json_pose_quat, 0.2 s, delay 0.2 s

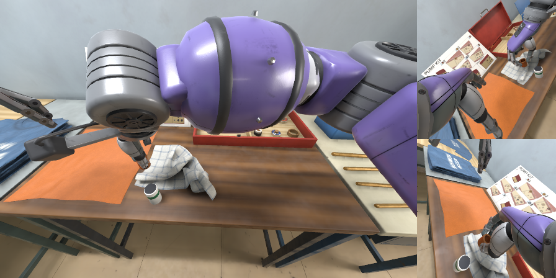R 410 169 910, 0 1 -100, 74 67 1, 17, tips 15 33 123, 24 64 125, 6 66 125, -10 43 55. L 378 370 994, 0 0 -100, -91 42 0, 96, tips 15 12 123, 21 -106 124, 4 -106 125, -13 -107 122. Base. Head 3 41. Camera 211 5 1156, 75 4 -66, 5 -100 0
{"right": {"position": [0.410, 0.169, 0.910], "rotation": [0.001, -0.407, -0.913, -0.004], "gripper": 0.017, "thumb": [0.015, 0.033, 0.123], "index": [0.024, 0.064, 0.125], "middle": [0.006, 0.066, 0.125], "ring": [-0.010, 0.043, 0.055]}, "left": {"position": [0.378, 0.370, 0.994], "rotation": [0.000, 0.539, -0.842, 0.001], "gripper": 0.096, "thumb": [0.015, 0.012, 0.123], "index": [0.021, -0.106, 0.124], "middle": [0.004, -0.106, 0.125], "ring": [-0.013, -0.107, 0.122]}, "base": [0.000, 0.000, 0.000], "head": [0.052, 0.721]}

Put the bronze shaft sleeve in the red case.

{"right": {"position": [0.466, 0.091, 0.912], "rotation": [0.000, -0.456, -0.890, -0.001], "gripper": 0.002, "thumb": [0.017, 0.058, 0.113], "index": [0.022, 0.052, 0.120], "middle": [0.006, 0.051, 0.119]}, "left": {"position": [0.378, 0.369, 0.994]}}
